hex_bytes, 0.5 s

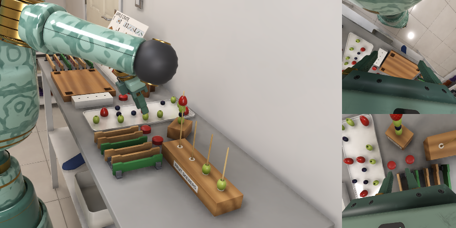R -57 436 941, 34 92 18, 47 0 -88, 33. L -457 266 1142, 0 100 0, -74 0 67, 110. Base. Camera 548, 4 43 90, 100 -8 0

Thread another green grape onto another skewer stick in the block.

66B3398E88107E9808B20800800800800800800000800800800
